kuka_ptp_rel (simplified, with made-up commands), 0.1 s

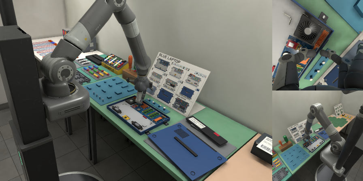R joints -4 41 -3 115 16 21 -54, 577 42 21, 14 9 -99, 84 51 16, 10, tips 0 -17 156, 30 125 157, 0 17 161, -30 124 157. Torso joints 785. Base. Camera -224 -868 737, 56 68 -47, 79 -61 5

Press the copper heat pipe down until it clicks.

PTP_REL {A1 -0.40, A2 -1.72, A3 -0.47, A4 0.65, A5 -0.64, A6 1.19, A7 0.18}
GRIP(20.3)
SET_thumb({thumb_x 0.0, thumb_y -0.9, thumb_z 0.7})
